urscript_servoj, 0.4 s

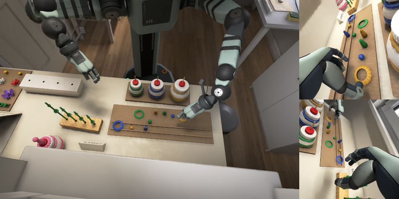R joints 153 89 63 122 82 -17 -81, 391 -348 960, 1 1 -100, 86 51 1, 45, tips 12 11 105, 20 68 105, 5 68 105, -8 34 55. L joints 102 13 55 60 25 -40 -88, 590 21 804, -13 -4 -99, -30 95 0, 39, tips 13 -4 97, 13 -75 98, 5 -37 62, -8 -34 55. Torso joints 618. Base. Camera 817 -226 1478, -45 14 -88, 25 97 2
servoj([2.6765, 1.5575, 1.0919, 2.1223, 1.4237, -0.2936, -1.4202]) # right
rq_move(113) # right
set_thumb([0.012, 0.011, 0.105]) # right
set_index([0.020, 0.068, 0.105]) # right
set_middle([0.005, 0.068, 0.105]) # right
set_ring([-0.008, 0.034, 0.055]) # right
servoj([1.7720, 0.2308, 0.9667, 1.0454, 0.4403, -0.7054, -1.5308]) # left
rq_move(130) # left
set_thumb([0.013, -0.004, 0.097]) # left
set_index([0.013, -0.075, 0.098]) # left
set_middle([0.005, -0.037, 0.062]) # left
set_ring([-0.008, -0.034, 0.055]) # left
set_torso([0.618])
set_base([0.000, 0.000, 0.0000])

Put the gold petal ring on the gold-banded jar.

rq_move(112) # right
set_thumb([0.012, 0.010, 0.105]) # right
set_middle([0.005, 0.069, 0.105]) # right
servoj([1.7078, 0.2181, 0.9468, 1.0156, 0.3985, -0.6818, -1.5457]) # left
rq_move(129) # left
set_thumb([0.013, -0.003, 0.097]) # left
set_base([0.000, 0.000, -0.0001])
